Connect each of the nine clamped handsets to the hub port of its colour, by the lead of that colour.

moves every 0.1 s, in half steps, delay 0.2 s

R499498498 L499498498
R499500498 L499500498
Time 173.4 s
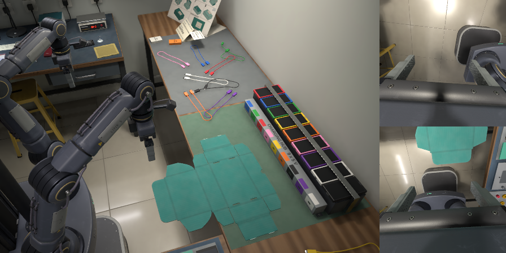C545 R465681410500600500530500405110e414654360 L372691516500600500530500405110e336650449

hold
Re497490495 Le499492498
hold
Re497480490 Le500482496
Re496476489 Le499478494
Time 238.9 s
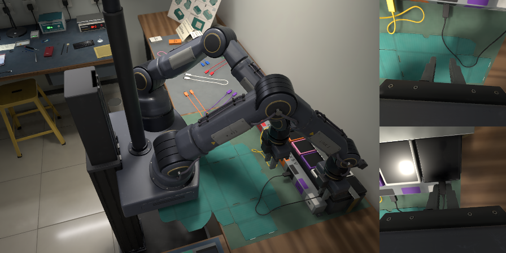C545 R613728391503600501528500404012e551618394 L570716417499600500528500404026e522623469

R496496500
hold
R496496500500500500510
hold
hold
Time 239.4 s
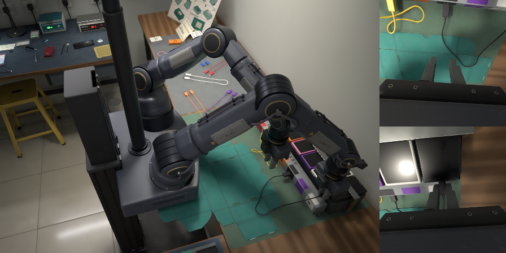C545 R613728391503600501528500404012e551618393 L570716417500600500528500404026e522623469

hold
L500498512
L502498534500496500500
R493490504 L508498563500490500500
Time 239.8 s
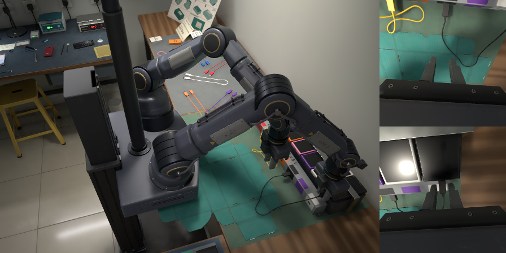C545 R612728391503600501528500404022e551618393 L570716417500600500528500404026e522623469

R486470511498498501500 L514498597500484500500
R472456531499488503504 L516498616500482500500
R452462564501472502500 L517498625499480498500
R435474590500456500500 L518498627500480500500
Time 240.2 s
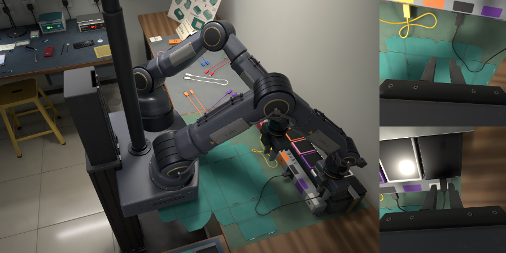C545 R612725392503600500529500404022e549616394 L572716429499600500535500406026e522620477

R428484602500448500500 L519498624500480500500
R428490604500446500500 L519498624500480500500
R426494605498444501500 L519498624500480500500
R424492607498442501500 L519498629502480499500
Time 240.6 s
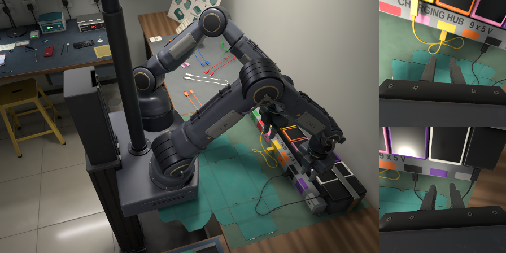C545 R600719408502600501554500416026e541608397 L577716456500600499548500412026e520616492

R426492605500444500500 L519498624502480499500e495506561
R428492604501444502500 L519498624500480500500
R428494604501444502500 L520498626500478500500
R427494603498444501500 L520500621500480500500
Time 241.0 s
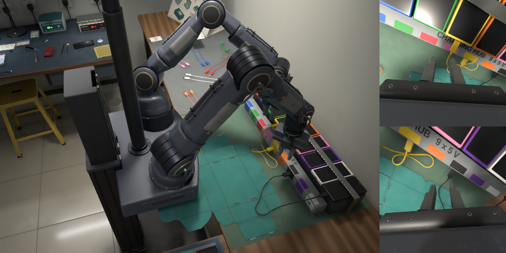C545 R585718431501600501584499445026e535604403 L581716482500600500560500420026e519615505

R427494603500444500500 L518500615502484499500
R426494605500444500500 L515498606502488499500
R426494605500444500500e485506556 L511498580
R427494603500444500500 L507498547500498500500
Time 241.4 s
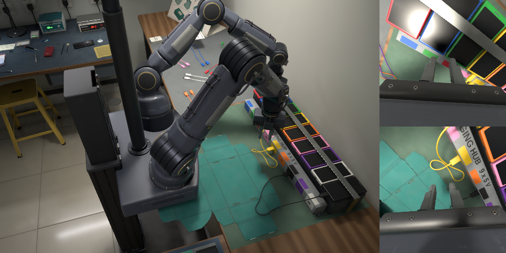C545 R568717456500600501599500489026e531603414 L586716511500600500572500430026e518619518

R428496602500444500500 L502498520
R429496599500448500500
R431496595500460500500
R440498583500474500500
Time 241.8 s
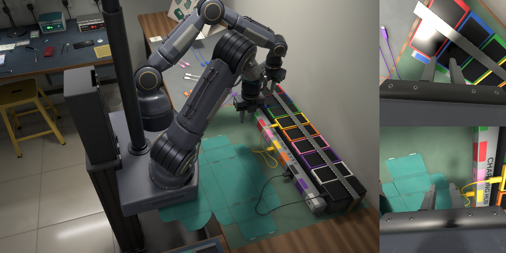C545 R552716478500600500595500530026e528606426 L588716520500600499573500432026e518621521

R456498562500488500500
R471498541
R485498518
hold
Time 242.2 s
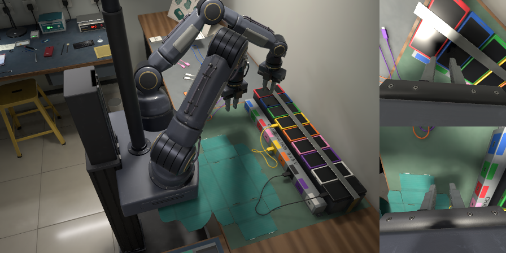C545 R542716493500600499589500545026e525608434 L587716520500600500573500432026e518620521

hold
hold
hold
hold
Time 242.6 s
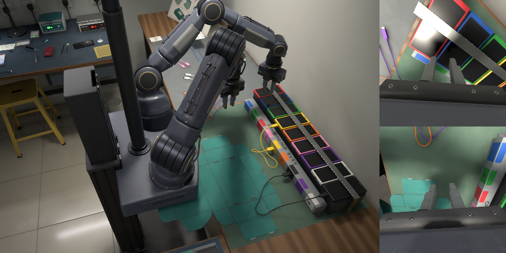C545 R540716496500600499589500545026e524609436 L588716520500600500573500432026e518620521

R501498495 L500500496
hold
L500498496
hold
hold
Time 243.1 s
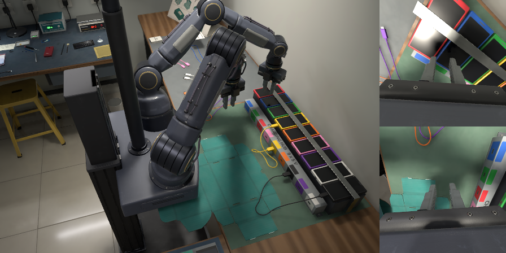C545 R541716495500600500589500545026e525609436 L588716520500600500573500432026e518621521

B500501501
B498507501
B494517500
L497498502 B489528500
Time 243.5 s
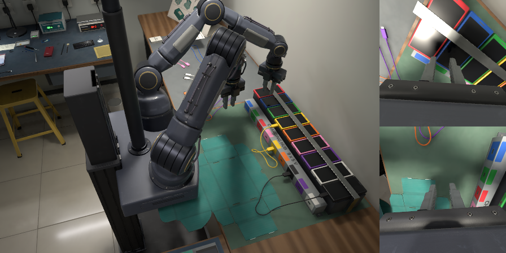C545 R541716496500600500589500545026e525609436 L588716520500600500573500432026e518621521

B485538501
B481547501
B479554500
B477559500
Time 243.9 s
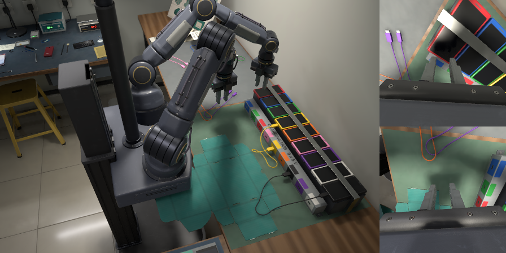C545 R530716509500600500589500546026e514609449 L577716534500600500573500432026e508620534

B476562501
B475563501
R499500498 B475563501
B477560501
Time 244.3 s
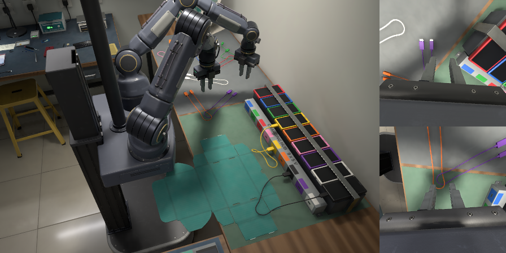C545 R516716528500600500589500546026e502609465 L562716553500600500573500432026e495621551

B478556501
B481547501
B484540501
B488532501
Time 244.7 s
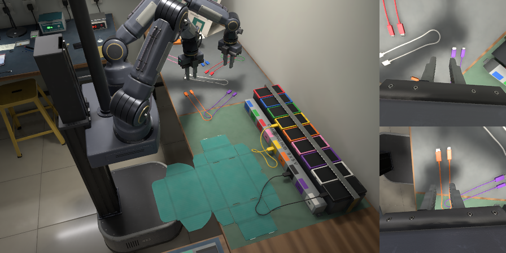C545 R497716552500600499589500546026e482609491 L544716577500600499574499432026e475621576

B492521500
B496510500
hold
hold
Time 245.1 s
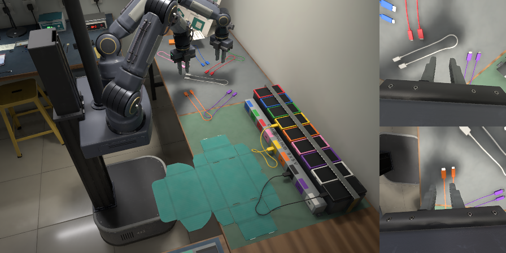C545 R491716560500600499589500546026e476609499 L538716585500600499574500432026e469621584

hold
hold
hold
hold
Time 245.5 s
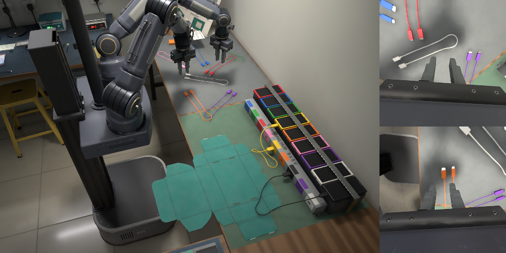C545 R491716559500600500589500546026e476609500 L538716584500600500574500432026e469621585

hold
R499520498
R499542498
R500564500
R498574501
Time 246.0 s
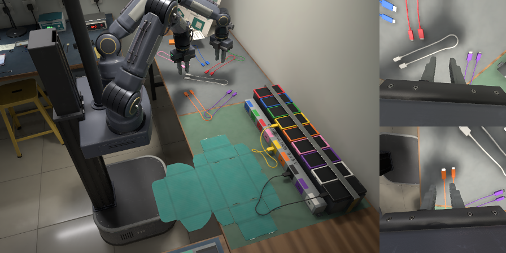C545 R491718559500600500589500546026e476609500 L538716584500600500574500432026e468621585

R499566498
R498546497
R499520498502502499500
hold
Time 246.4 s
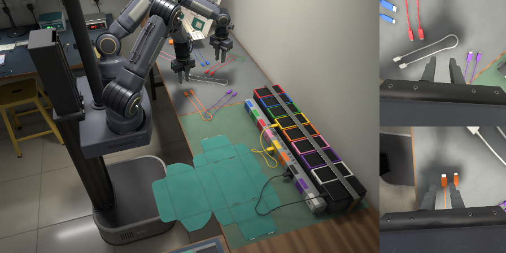C545 R491732560500600499589500546026e479616507 L538716585500600500574500432026e468621585

hold
hold
hold
R505516485
R512534474500502500500
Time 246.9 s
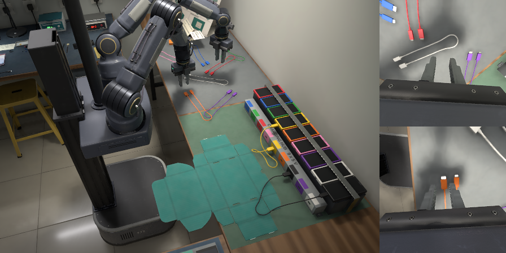C545 R491735560500600500589500545026e479618508 L538716585500600500574500432026e468621585

R512548474
R507552484500502500500
R504548491500502500500
R501532497
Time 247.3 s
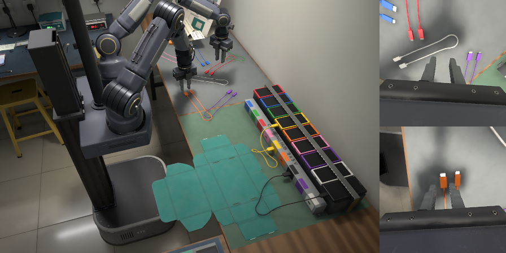C545 R493741556500600500590500545026e481620509 L538716584500600500574500432026e468621585

R499514498
hold
hold
R497498499500500500474
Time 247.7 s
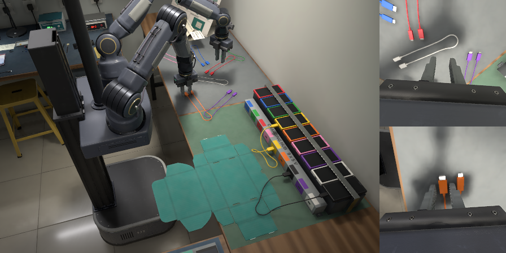C545 R494748555500600500590500544026e483625512 L538716585500600500574500432026e468621585

hold
hold
hold
hold
hold
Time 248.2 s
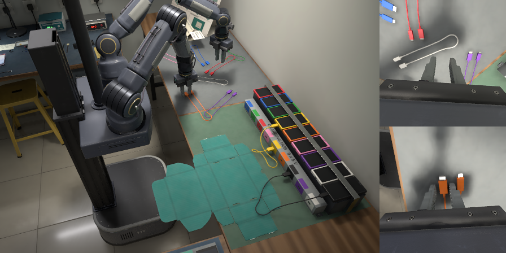C545 R494748555500600500590500544016e483625512 L538716585500600500574500432026e468621585

hold
hold
R499474494 L511506479
R497452483500494500500 L525514457
R492448460500472500500 L541528433
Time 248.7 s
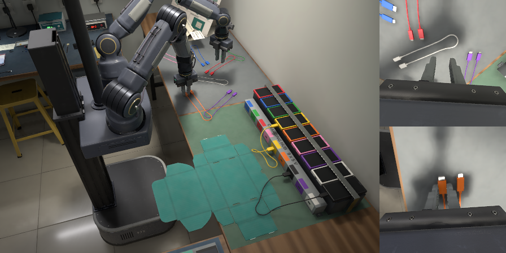C545 R494747555500600500590500544015e483624511 L539717583500600500574500432026e469621584

R487456436500450500500 L549542419
R484462423500438500500 L547554420
R482466420500432500500 L541560433
R482468420500432500500 L526556458
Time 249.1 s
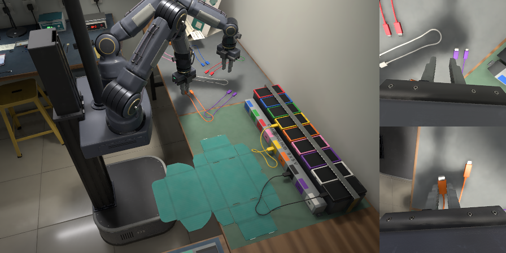C545 R492738546500600500576500565015e483616503 L547723570500600500573500432026e476627578

R484468419500432500500 L511544479
R483470417498430501500 L501524495
R482476420498432501500 L499506498
R481484423500436500500 L498500501500502500500
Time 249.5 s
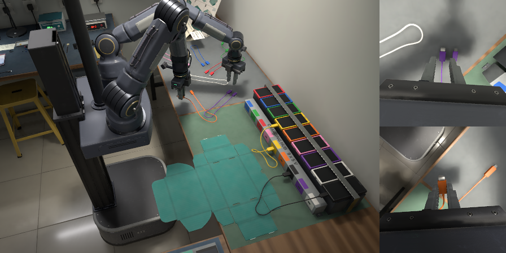C545 R488731529500600501536499593015e485608487 L552734562500600500574500432026e484638571

R485496432500446500500 L497498499
R488512449498466501500
R493524469498484501500
R496520486
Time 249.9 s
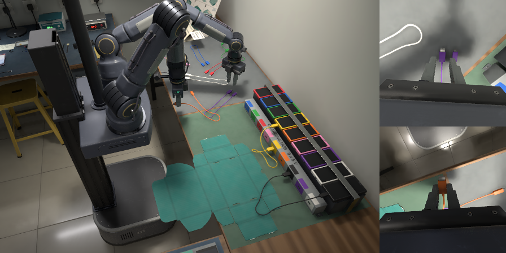C545 R485729514500600500493500600015e486604472 L552735562500600500573500432026e484638571

hold
hold
hold
hold
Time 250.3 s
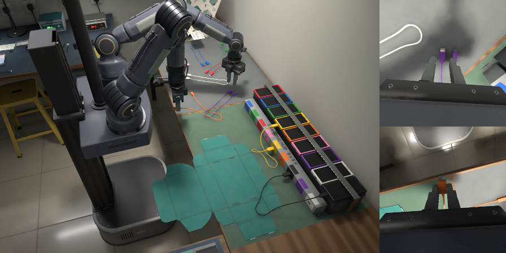C545 R485732511499600500489500599015e487606472 L552735562500600500573500432026e484638571

hold
R497500502
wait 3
L490516492502498499500
L483536484
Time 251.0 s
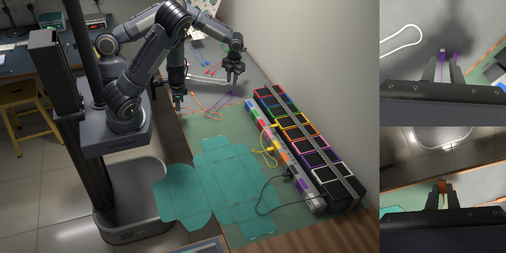C545 R485732511499600500490500599015e487606473 L552735562500600500573500432026e484638571

L483550484500498500500
L490552492
L495544499500498500500
L497530499
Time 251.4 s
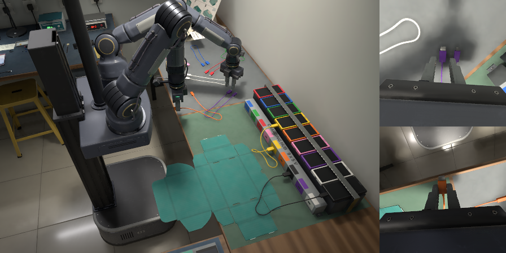C545 R485732511499600500490500599015e487606473 L550741560500600500574500433026e485640570

L499516498
hold
hold
L497500499500500500474
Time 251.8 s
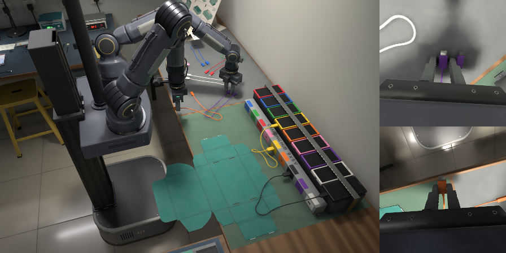C545 R484732511499600500490500599015e487606473 L550748560500600500574500433026e487644569

hold
hold
L498500501
hold
hold
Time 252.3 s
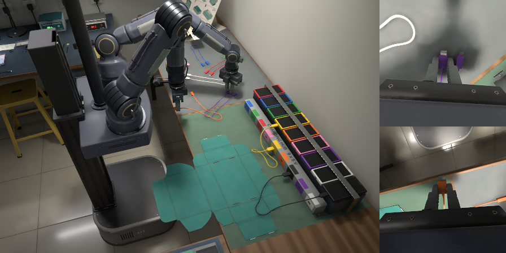C545 R485732511499600500490500599015e487606473 L550748560500600500574500433015e487644569

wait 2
L491474501500498500500
L479450496500492500500
L447444490499470498500
L411460484500450500500
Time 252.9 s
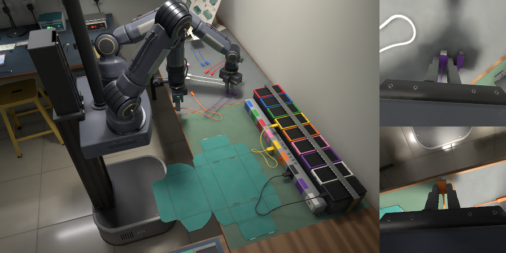C545 R485732511499600500490500599015e487606473 L549745560500600500575500434015e485639569

L391476482500436500500
L382486478501428502500e452426478
Re494498506 L380496479501428502500e456438473
L380500479501428502500e458446465
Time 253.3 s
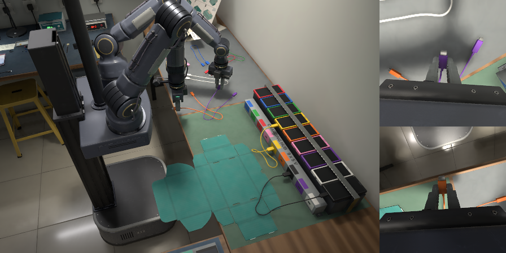C545 R484732511499600500490500599015e487606473 L530738556501600500594499467015e475621566

L378504480498426501500e463452457
L383510480498428501500e468464454
L391522482500440500500e480480456
L406536484501452502500e498500462
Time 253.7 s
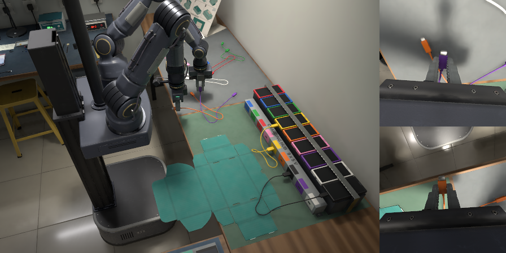C545 R484732511499600500490500599015e486605474 L506738552500600500598500519015e466611557

L437542489501468502500e517516474
L471540494500480500500e526526485
L492524498
L496508500500498500500
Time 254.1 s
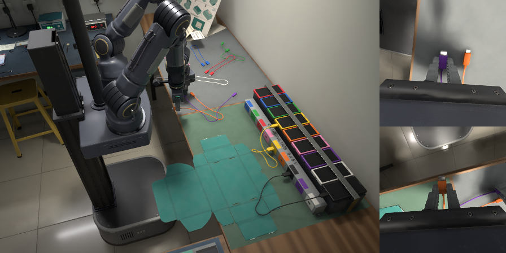C545 R484732511499600500490500599015e486605473 L490745549500600500588500547015e467612552

hold
hold
L500500500500500500511
hold
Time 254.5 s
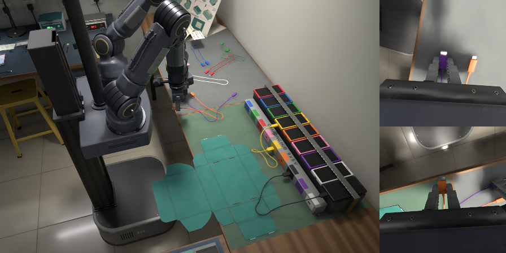C545 R485732511499600500490500599015e486605474 L489748549500600500586500551015e469614551

hold
hold
L499494498
L499478498
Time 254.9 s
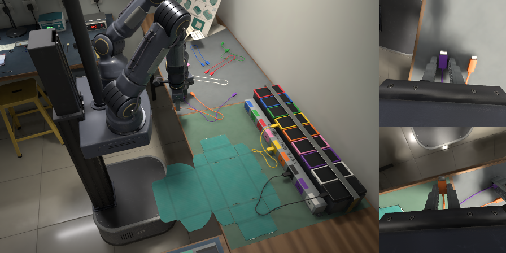C545 R485732511499600500490500599015e486605474 L489748549500600500586500551026e469614551

R502498499 L502458503
R515496493502504499500 L519438519
R532496488502508499500 L535428535500498500496
R550500482499514498500 L546436545
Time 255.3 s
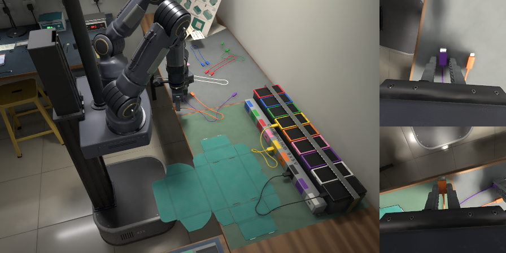C545 R485732511499600500490500599015e486605473 L489744549500600500586500551026e466611551

R558506479499516498500 L548454546500498500500
R540516485500512500500 L531490533
R515524493500508500500 L514518515
R503518498 L502520503
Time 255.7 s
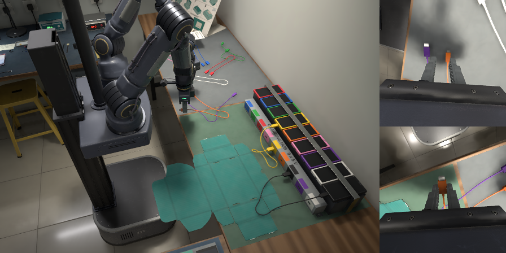C545 R494732508500600500499500600015e489606468 L498731558500600500586500552026e459605559

R498506501
hold
hold
hold
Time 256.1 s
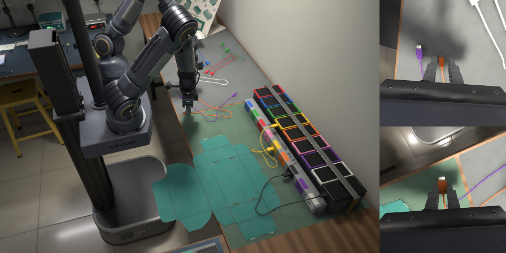C545 R497736507500600500502500600015e491608470 L500734560500600500586500552022e462607559

hold
L505506490500494500500
L511516479500486500500
L516530472500478500500
L516540472500476500500
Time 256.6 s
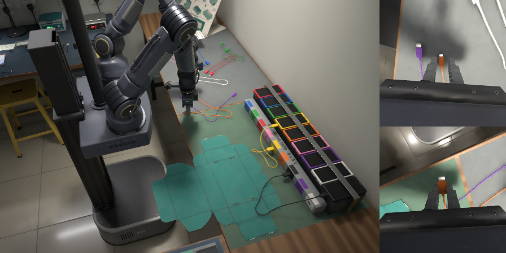C545 R497736507500600500502500600015e491608470 L502736558500600500583500556022e463609557

L511544479500482500500
L505546490
L501536497
L499526498
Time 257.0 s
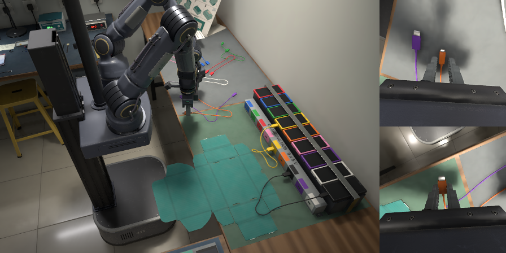C545 R497736507500600500502500600015e491608470 L504744553499600500576500565022e469614553

L497512499
hold
L498500501499498498478
hold
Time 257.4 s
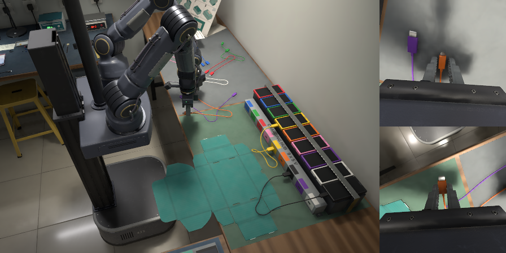C545 R497736507500600500502500600015e491608470 L504748553500600500576500566022e473618552

L497500499500500500500
hold
hold
hold
